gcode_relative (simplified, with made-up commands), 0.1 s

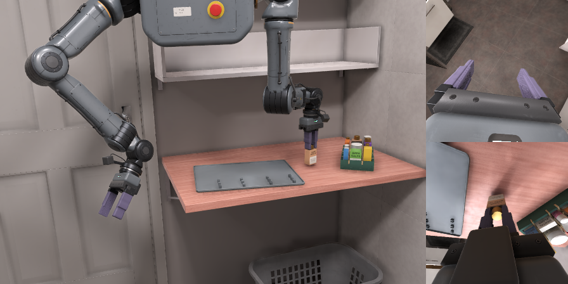R 356 -405 90, 0 0 -100, 62 -78 0, 23. L -204 271 53, -59 33 -74, 70 67 -26, 94. Base. Camera -1241 -125 536, 96 8 -25, 7 -100 -4

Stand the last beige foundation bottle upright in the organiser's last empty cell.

T1 G91 G1 X0.0 Y-0.1 Z9.0 A0.0 B0.0 C0.0 S16.9
